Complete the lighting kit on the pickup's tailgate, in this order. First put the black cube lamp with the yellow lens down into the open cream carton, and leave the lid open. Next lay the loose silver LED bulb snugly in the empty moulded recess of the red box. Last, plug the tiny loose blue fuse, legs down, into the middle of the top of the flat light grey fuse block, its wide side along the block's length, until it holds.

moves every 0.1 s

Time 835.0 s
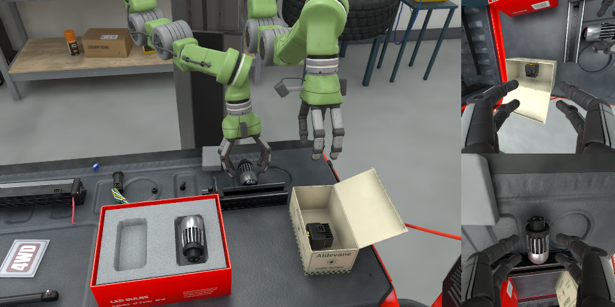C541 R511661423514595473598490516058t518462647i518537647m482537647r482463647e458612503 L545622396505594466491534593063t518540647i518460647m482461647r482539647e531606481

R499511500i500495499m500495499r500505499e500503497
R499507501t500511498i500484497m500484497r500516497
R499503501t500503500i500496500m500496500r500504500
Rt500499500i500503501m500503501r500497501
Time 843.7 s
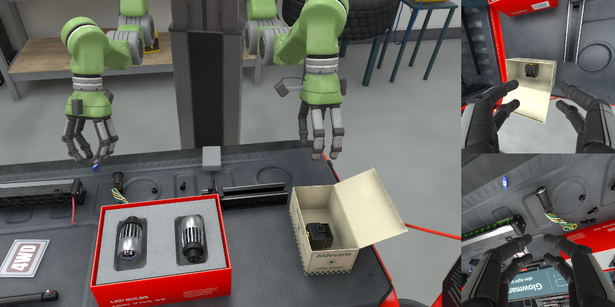C541 R420642411495591460597496478017t519483647i518517647m482516646r482483647e423620505 L545621396505594466491534593063t518540647i518460647m482461647r482539647e531606481

R475525540506511500500e494512527
R478529535506510501500
R482532529505509501500
R489528518504506500500
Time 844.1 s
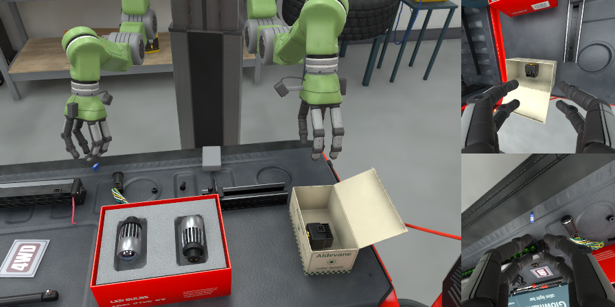C541 R411654425489594467593498464017t519483647i518517647m482517646r482483647e421626516 L545621396505594466491534593063t518540647i518460647m482461647r482539647e531606481

R495519509502503500500
R498509503
hold
R500500501
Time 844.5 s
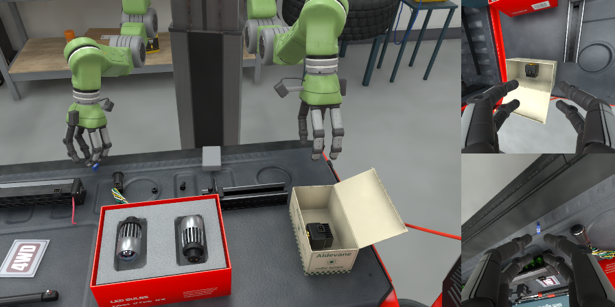C541 R409659427488594469592499461017t519483647i518517647m482517646r482483647e421629518 L545622396505594466491534593063t518540647i518460647m482461647r482539647e531606481

hold
hold
hold
R500499500
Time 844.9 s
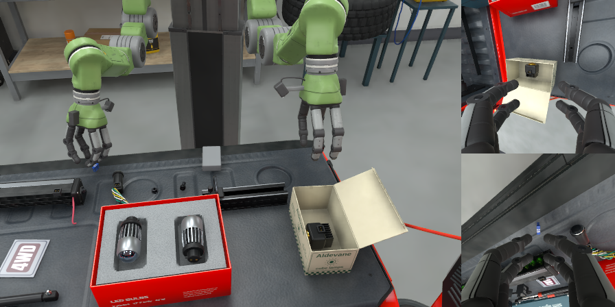C541 R409659427488594469592499461017t519483647i518517647m482517646r482483647e421629518 L545621396505594466491535593063t518540647i518460647m482461647r482539647e531606481

R500499499
hold
hold
hold
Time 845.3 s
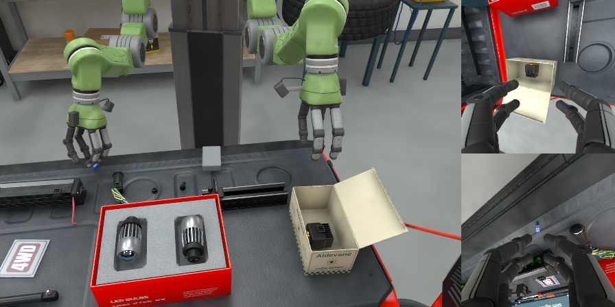C541 R409659427488595470592499461017t519483647i518517647m482517646r482483647e421629518 L545622396505594466491535593063t518540647i518460647m482461647r482539647e531606481

R500504501500501500500
R500510501
R500513501500501501500
R500514502t500502500i500498500m500498500r500503500
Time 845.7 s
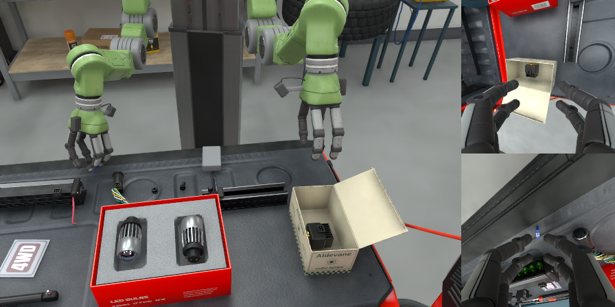C541 R409663427487594470592500460017t519483647i518517647m482517646r482483647e421630518 L545622396505594466491535593063t518540647i518460647m482461647r482539647e531606481

R500511502t500504498i500494498m500495498r500506498
R500508501t500502500i500498500m500498500r500502500
R500504501t500504499i500495498m500495499r500505498
Rt500507497i500490496m500490496r500510496
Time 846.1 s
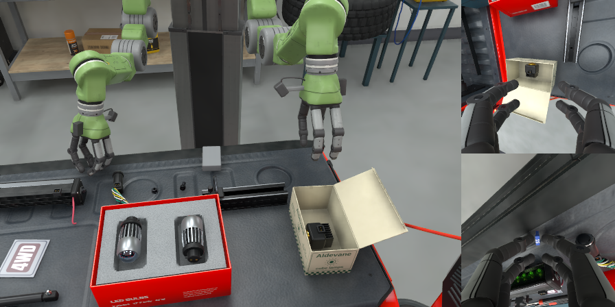C541 R410666427487594470592500460008t519487646i518512645m482512646r482488645e421632519 L545621396505594466491535593063t518540647i518460647m482461647r482539647e531606481

Rt500499501i500501501m500501501r500499501
Rm500501502r500498502
Rm500501503r500499503
Rt500499500m500497501r500503501
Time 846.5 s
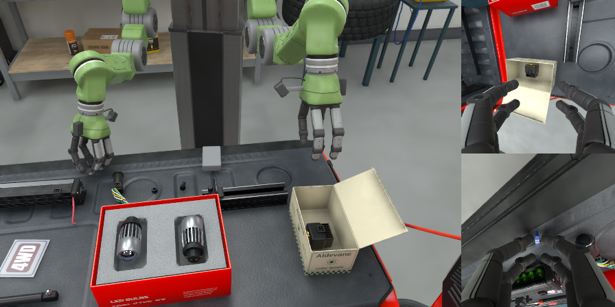C541 R410667427487594470592500460011t519486647i518513647m482511647r482488647e421633519 L545622396505594466491535593063t518540647i518460647m482461647r482539647e531606481

Ri500501500m500495500r500505500
Rm500494500r500506500
Rt500506498i500490496m500491496r500509496
Rt500519491i500472486m500475485r500525485
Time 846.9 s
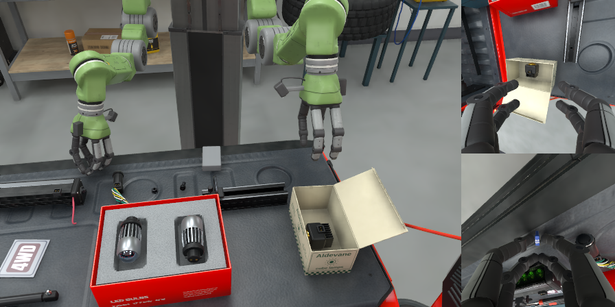C541 R410667427487594470592500460004t519489646i518510645m482506646r482494646e421633519 L545622396505594466491535593063t518540647i518460647m482461647r482539647e531606481

Rt500504501i500496501m500498500r500503500
Rt500504498i500495498m500489495r500511495
Rt500516491i500478487m500473483r500527483
Rt500528481i500462471m500459467r500541467
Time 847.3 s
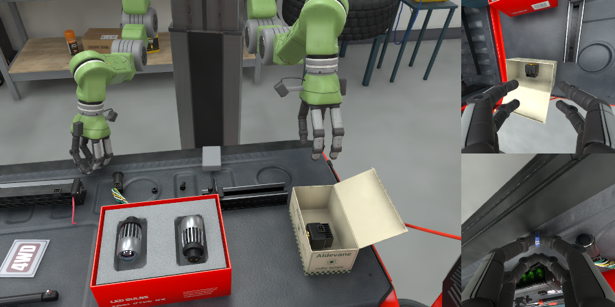C541 R410667427487594470592500460001t519491645i518508645m482505646r482495646e421633519 L545622396505594466491535593063t518540647i518460647m482461647r482539647e531606481

Rt500528481i500462470m500457465r500542465
Ri500462471
Rt500527483r500542466
hold
hold
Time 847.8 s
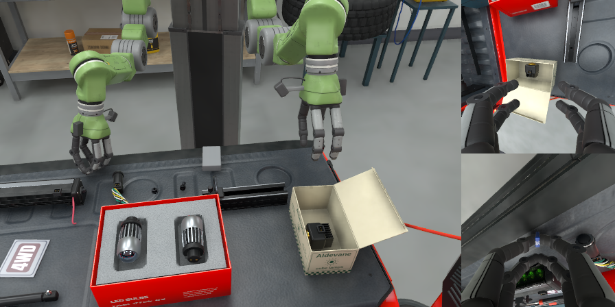C541 R410667427487594470592500460000t519492644i518507644m482504645r482495646e421633519 L545622396505594466491535593063t518540647i518460647m482461647r482539647e531606481

R500492501
R502483501
R514473502501497500500
R527467504501494500500
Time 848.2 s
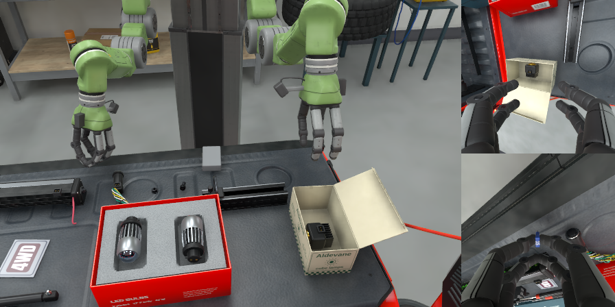C541 R414658427488595470593500463000t519492644i518507644m482504645r482495646e422630518 L545621396505594466491535593063t518540647i518460647m482461647r482539647e531606481

R540470505501492500500
R548478506501491500500
R553484507501491500500
R554489507501491499500e517490499 Le500501499
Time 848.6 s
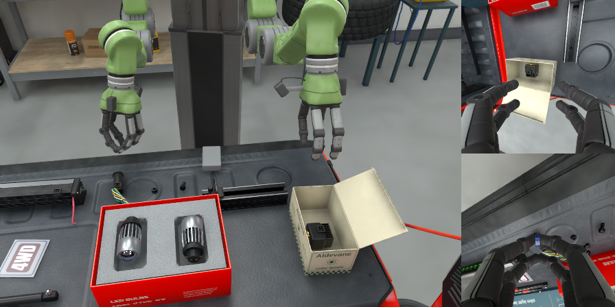C541 R435650430491595470597501475000t519492644i518507644m482504645r482495646e428624517 L545622396505594466491535593063t518540647i518460647m482461647r482539647e531606481

R554493507501490499500
R554496507501490499500
R555499507500491500500
R555500506500491499500
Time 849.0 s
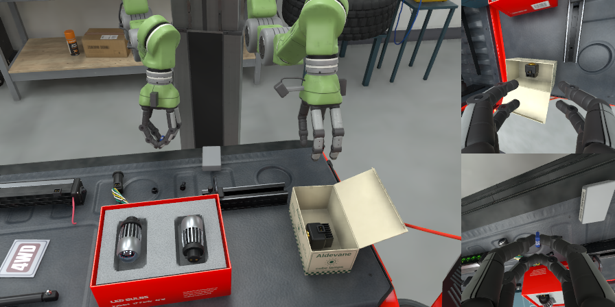C541 R459648433495595470599501489000t519492644i518507644m482504645r482495646e436622517 L545622396505594466491534593063t518540647i518460647m482461647r482539647e531606481

R554504507500490499500
R553508507500490499500
R550512506500491500500
R544516506500492499500
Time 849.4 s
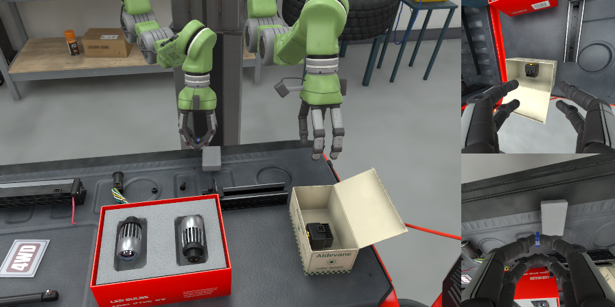C541 R482653435499595470600502503000t519492644i518507644m482504645r482495645e445623515 L545622396505594466491535593063t518540647i518460647m482461647r482539647e531606481

R529517504500494499500e510505500 Le500501499
R513515503e503506500
R503508502499499499500e500505500
Re499503499
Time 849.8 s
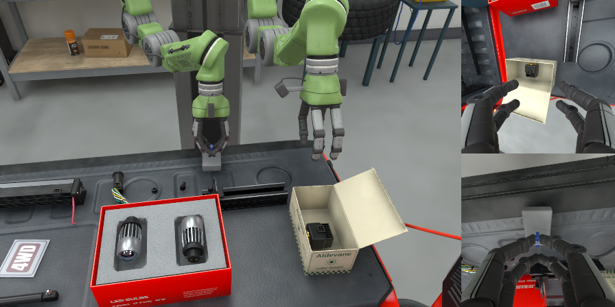C541 R488658436501595470600501507000t519492644i518507644m482504645r482495646e448625516 L545622396505594466491534593063t518540647i518460647m482461647r482539647e531606481

R499499500
hold
hold
R499502501
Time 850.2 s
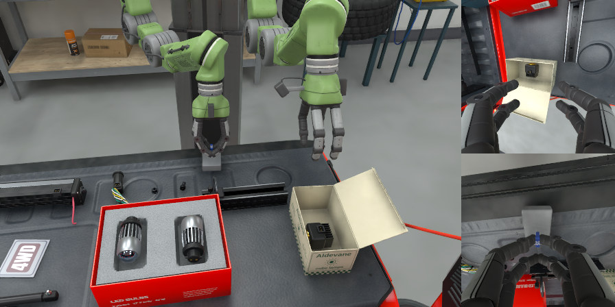C541 R488658436501595470600501507000t519492644i518507644m482504645r482495646e448625516 L545622396505594466491535593063t518540647i518460647m482461647r482539647e531606481

R498505501500499501500
R498507502
R499506502500500500500
R500505501
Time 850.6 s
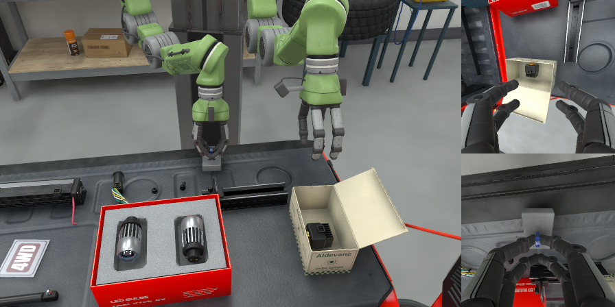C541 R488661436501595470600502508000t519492644i518507644m482504645r482495646e448627516 L545622396505594466491535593063t518540647i518460647m482461647r482539647e531606481

R499504501t500521488i500469480m500466476r500534476
R499502501t500507497i500488495m500487494r500513494
Rt500499500i500500501m500500501r500500501
Rt500499500i500501500m500501500r500499500
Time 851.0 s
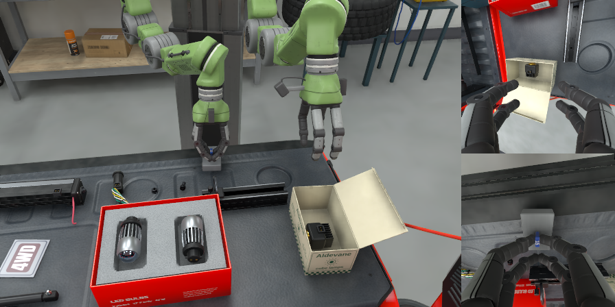C541 R488662436501595470600501507001t519491645i518508645m482506646r482494646e447627516 L545621396505594466491535593063t518540647i518460647m482461647r482539647e531606481

Rt500499499i500502499m500501499r500499499
R499501501t500499500m500501499r500499499
Rt500498500i500502500m500502499r500498499
Rt500497500i500502500
hold
Ri500502500
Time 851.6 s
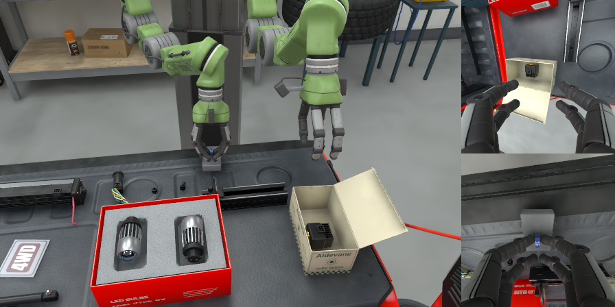C541 R488662436501595470600501507007t519488644i518511644m482509645r482491646e447627516 L545622396505594466491535593063t518540647i518460647m482461647r482539647e531606481

R499499501t500498500
R499495501i500502501
R499490501500501499500t500496503i500504503m500500501r500500501
R499487501499502499500t500499503i500501503m500497501r500503501
R498488501499502499500i500499502
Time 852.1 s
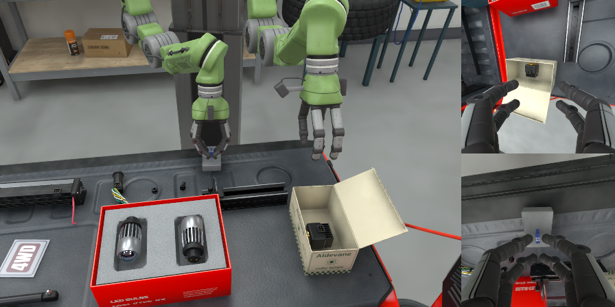C541 R488659436501595469600501506014t519484646i518514646m482509646r482491646e448626516 L545622396505594466491534593063t518540647i518460647m482461647r482539647e531606481

R498493501t500504500i500496500m500496500r500504500
Rt500505500i500494500m500497500r500504500
Rt500505500i500494500m500497500
Rt500505500i500495500
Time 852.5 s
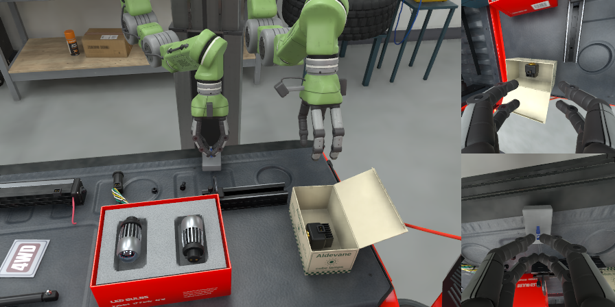C541 R488657436501595469600500505003t519489647i518509647m482507647r482493647e448625516 L545622396505594466491535593063t518540647i518460647m482461647r482539647e531606481

R500499501t500505500i500495500
Rt500505500
Rt500512494i500482491m500480490r500520490
R499503501t500524486i500465477m500464476r500535476
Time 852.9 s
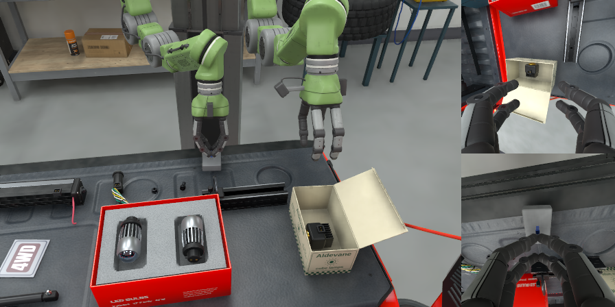C541 R488657436501595469600500505000t519494647i518506647m482506647r482494647e448625516 L545622396505594466491535593063t518540647i518460647m482461647r482539647e531606481

R499506501t500517490i500473484m500473484r500527484
R499508501t500510495i500482491m500481490r500518490
R499511500t500520487i500469479m500468478r500532478
R499514500t500530478i500458464m500456462r500544462
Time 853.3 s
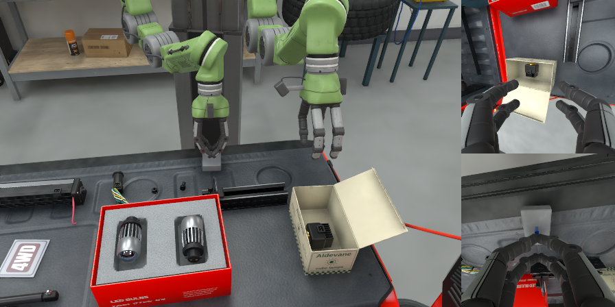C541 R488658436502595469600500505000t519494646i518504646m482505647r482495647e448626516 L545621397505594466491535593063t518540647i518460647m482461647r482539647e531606481

R498517500t500531478i500458465m500454462r500546462
R498520499
R498522499t500530480i500458466
R497523500
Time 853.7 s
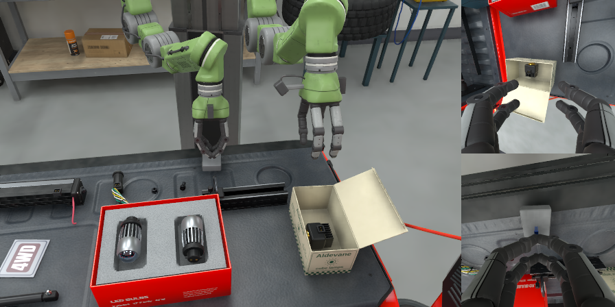C541 R488659436502595469600499505000t519495645i518504645m482505647r482496646e448626515 L545621397505594466491535593063t518540647i518460647m482461647r482539647e531606480

R497522500
R498517500 L500501498
R500501498500500500500
hold
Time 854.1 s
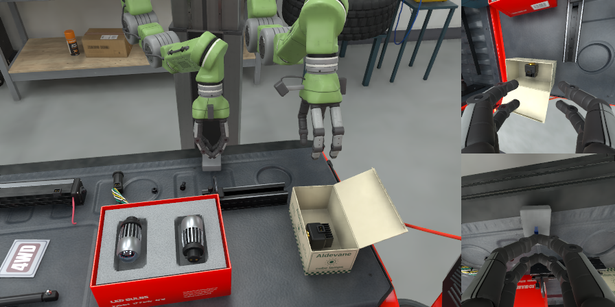C541 R488658436502595470600500505000t519495645i518504645m482505647r482496647e448626515 L545622397505594466491535593063t518540647i518460647m482461647r482539647e531607480

hold
L499498502
L499498503
Rt500527482i500460469m500457466r500543466
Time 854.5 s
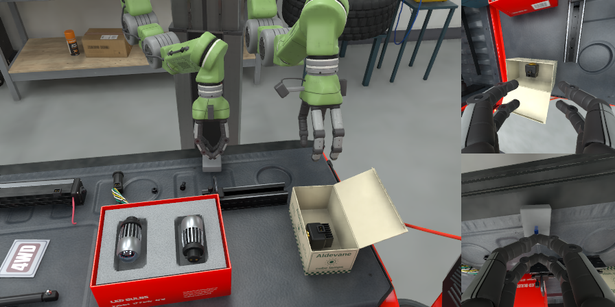C541 R489658435502595469600499505000t519495645i518504645m482505647r482496647e448626515 L545622396505594466491535593063t518540647i518460647m482461647r482539647e531606481

R498500503t500515492i500476485m500474483r500526483
R498500503500500501500t500497500i500500498m500499497r500501497
R498500503t500490502i500511501m500511500r500489500
R498502503i500511501
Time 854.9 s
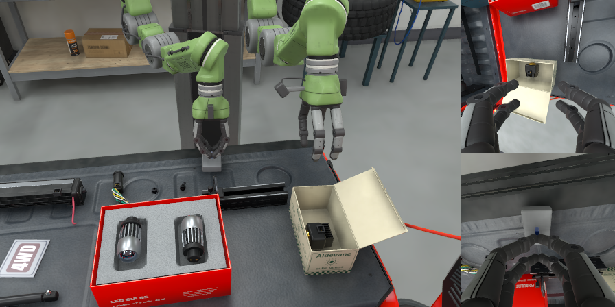C541 R488658435501595469600500505000t519491645i518506645m482507646r482493646e448626516 L545622396505594466491534593063t518540647i518460647m482461647r482539647e531606481

R498504502t500493501 L499499502
R499506502
R499506501
R499505501
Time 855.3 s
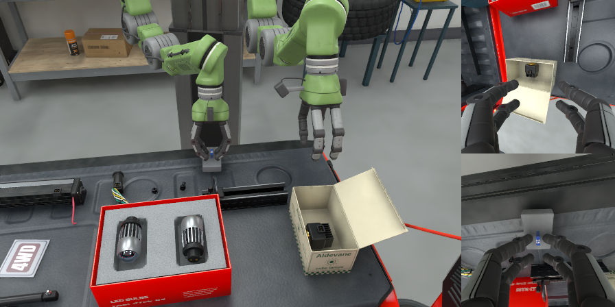C541 R488661436501595469600500505014t519485647i518515646m482515647r482485647e447628516 L545622396505594466491535593063t518540647i518460647m482461647r482539647e531606481

hold
hold
Rt500502500i500498500m500497500r500502500
Rt500505500i500496500m500495500r500505500
Rm500495500
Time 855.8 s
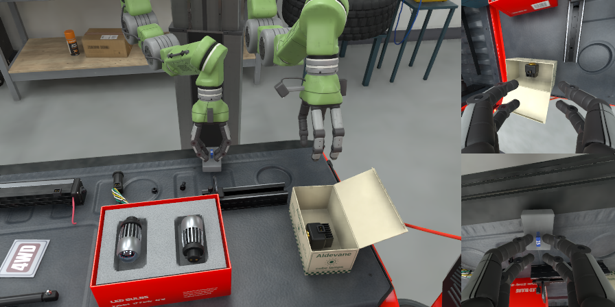C541 R488661436501595469600500505012t519486646i518514646m482514647r482486647e447628516 L545622396505594466491535593063t518540647i518460647m482461647r482539647e531606481

Rt500505500i500496500m500494500r500505500
Rt500504500i500496500m500494500r500505500
Rt500504500i500496500m500494500r500505500
Rt500505500i500495500m500495500r500505500
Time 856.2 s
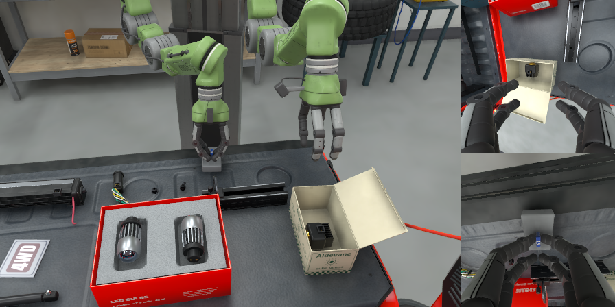C541 R488661436501595469600500505003t519491647i518511647m482507647r482492647e447628516 L545622396505594466491535593063t518540647i518460647m482461647r482539647e531606481

Rt500510495i500485493m500485492r500515492
Rt500522487i500469480m500469479r500531479
Rt500531478i500457466m500458464r500542465
Rm500459466r500540467
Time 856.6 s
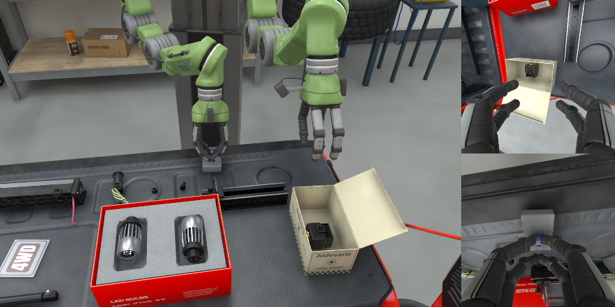C541 R488662436501595469600500505000t518494645i518508646m482504645r482495645e447628516 L545622396505594466491534593063t518540647i518460647m482461647r482539647e531606481

R500499501i500458467m500459466r500541467
R500497501t500528481i500460470m500461469r500539470
Rt500523486i500466478m500467477r500532478
R499497501t500517491i500474486m500475485r500525486
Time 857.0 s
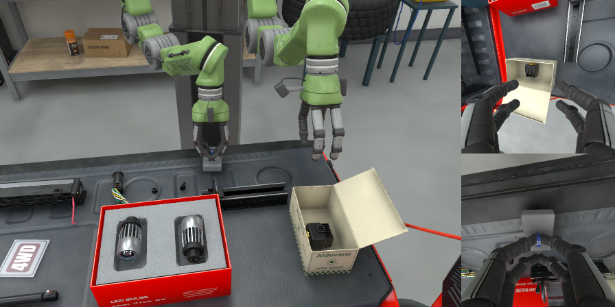C541 R488661436501595469600500505000t519494645i518509646m482504646r482495645e447628516 L545622396505594466491535593063t518540647i518460647m482461647r482539647e531606481

Rt500513493i500478489m500480488r500520489
hold
Rt500514493m500479488
hold
R499501501
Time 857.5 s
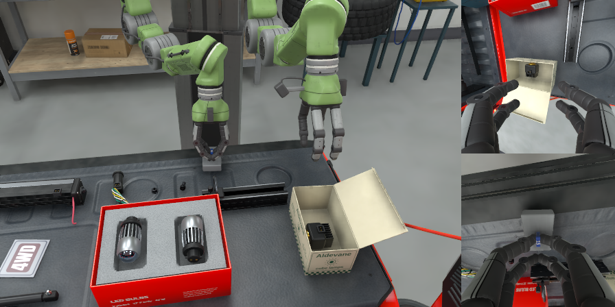C541 R488661436501595469600500505000t519493646i518508646m482505646r482495646e447628516 L545622396505594466491535593063t518540647i518460647m482461647r482539647e531606481

R499502501t500511495i500484492m500484492r500516492
Rt500504499i500494498m500494498r500506498
R499500502t500499500i500501500m500501500r500499500
Rt500499500i500501500r500499500
Rt500498499i500501499m500501499r500498499
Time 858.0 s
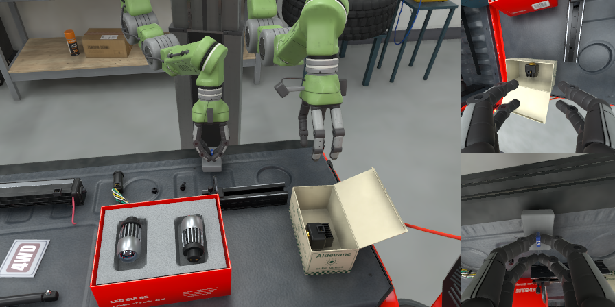C541 R488661436501595469600500505002t518492646i518510646m482506647r482493646e447628516 L545622396505594466491535593063t518540647i518460647m482461647r482539647e531606481

Rt500498500i500502500m500502500
Rt500494500i500506500m500507500r500494500
Rt500493501i500507501m500507501r500493501
Rt500492501i500508501m500506500
Rt500493501i500506501m500504500
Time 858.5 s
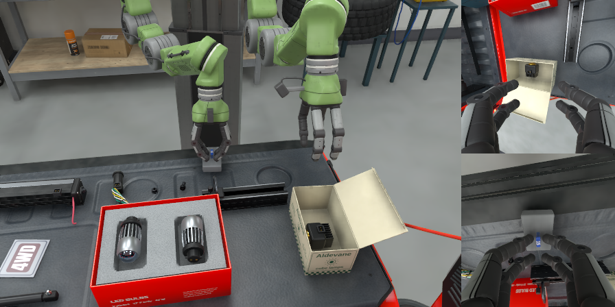C541 R488661436501595469600500505012t518486646i518515646m482513647r482487646e447628516 L545622396505594466491535593063t518540647i518460647m482461647r482539647e531606481

R499499501i500505501
R499493501r500499500
R499485501t500496500i500504500m500505500r500495500
R499474500500500497500t500493500i500507500m500510500r500489500
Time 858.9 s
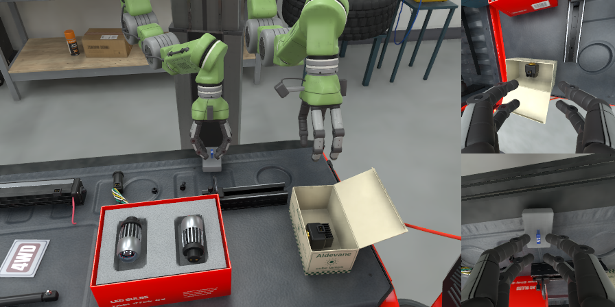C541 R488660436501595469600500505023t518480647i518520647m482515646r482485647e448627516 L545622396505594466491534593063t518540647i518460647m482461647r482539647e531606481

R499465501500499494500t500490500i500510500m500514500r500485500
R498456501500498492500t500492500
R498453501500499491500m500507500
R498462501500499493500
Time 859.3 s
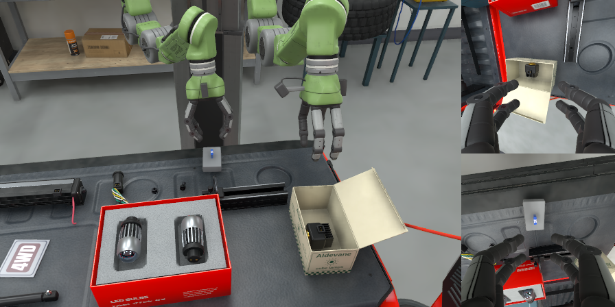C541 R488641436512594469599489507043t518470647i518530647m482529646r482470647e446620514 L545622396505594466491535593063t518540647i518460647m482461647r482539647e531606481

R498477501500499496500
R499489501
R500496501500500499500
hold
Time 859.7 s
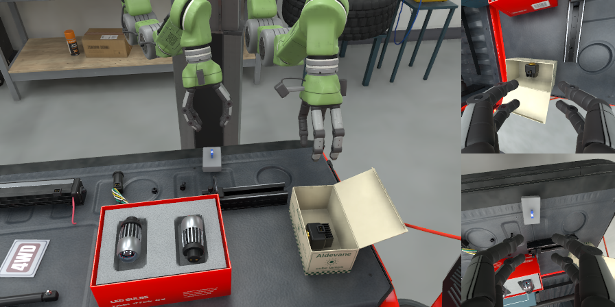C541 R488635436516594469599485507044t518470647i518530647m482530646r482469647e446617512 L545622396505594466491534593063t518540647i518460647m482461647r482539647e531606481

hold
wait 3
R498500501
hold
hold
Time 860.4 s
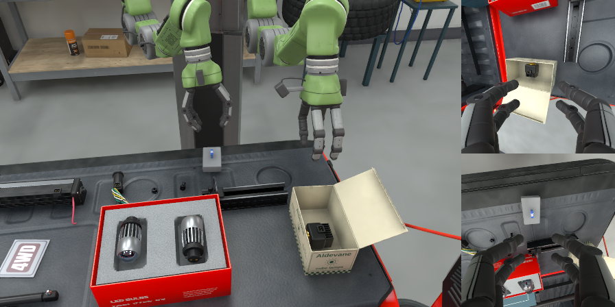C541 R488635436516594469599485507044t518470647i518530647m482530646r482469647e446617512 L545622396505594466491535593063t518540647i518460647m482461647r482539647e531606481

R499499502
hold
hold
hold
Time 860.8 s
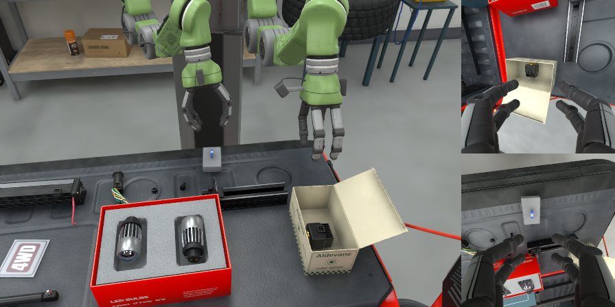C541 R488635436516594469599485507044t518470647i518530647m482530646r482469647e446617513 L545622396505594466491535593063t518540647i518460647m482461647r482539647e531606481

hold
hold
hold
hold
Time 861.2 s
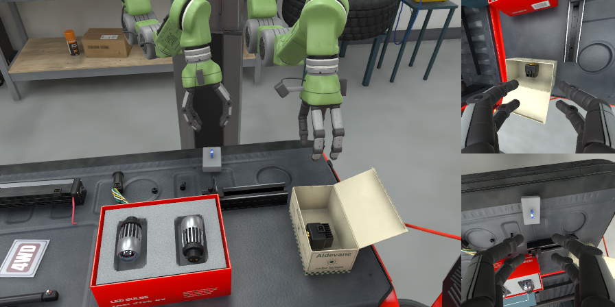C541 R488635436516594469599485507044t518470647i518530647m482530646r482469647e446617513 L545622396505594466491535593063t518540647i518460647m482461647r482539647e531606481

done
